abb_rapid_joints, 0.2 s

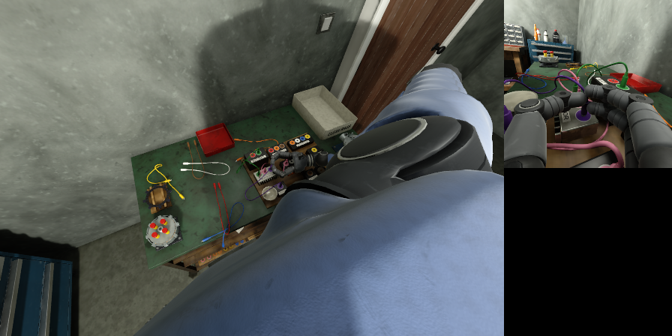R joints 35 75 -116 92 59 41 151, 458 -465 910, 58 81 -11, 81 -58 6, 0, tips 0 -14 160, 15 4 160, -15 9 161. Torso joints 942. Base. Head -39 58. Camera 106 -55 1743, 41 -33 -85, -63 -77 0
MoveAbsJ [34.7,75.2,-116.0,91.8,58.6,41.2,151.5], vmax, fine, tool0;
g_MoveTo 0.0;
Set_thumb [0.0,-14.1,160.3];
Set_index [15.2,3.7,160.5];
Set_middle [-15.2,9.2,160.8];
Set_torso [941.7];
Set_base [0.0,0.0,0.0];
Set_head [-39.4,58.0];

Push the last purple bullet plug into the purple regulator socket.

MoveAbsJ [33.8,74.3,-115.7,90.6,59.5,41.1,151.9], vmax, fine, tool0;
Set_thumb [0.0,-7.1,155.8];
Set_index [15.2,-0.3,158.4];
Set_middle [-15.2,4.5,158.2];
Set_base [0.0,0.1,0.0];
Set_head [-39.3,58.0];
